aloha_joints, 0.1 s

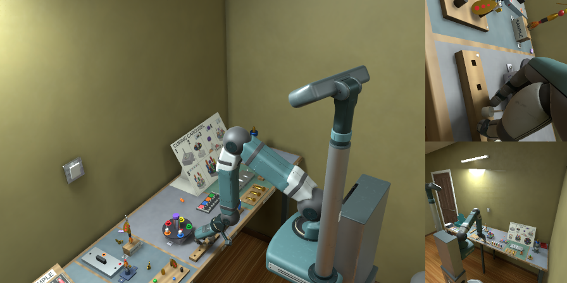R joints -10 51 130 -42 -32, 502 72 32, 20 -29 -94, 82 57 0, 13, tips 15 27 125, 15 66 125, 7 44 74. Torso joints 718. Base. Camera -366 1065 1317, 54 -67 -51, -79 -61 -4
[-0.173, 0.885, 2.266, -0.735, -0.550, 0.14, 0.015, 0.027, 0.125, 0.015, 0.066, 0.125, 0.007, 0.044, 0.074, 0.718, 0.000, 0.000, 0.000]

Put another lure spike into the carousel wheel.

[-0.173, 0.885, 2.266, -0.735, -0.550, 0.05, 0.015, 0.033, 0.125, 0.015, 0.061, 0.125, 0.006, 0.044, 0.074, 0.718, 0.000, 0.000, 0.000]
